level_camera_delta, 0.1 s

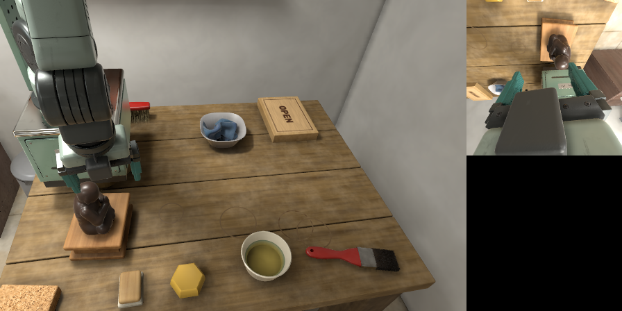R -195 448 383, -9 97 24, -94 0 -35, 94. Camera 692, 6 70 72, 100 -9 0

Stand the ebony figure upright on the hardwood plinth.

R503500500500500500500
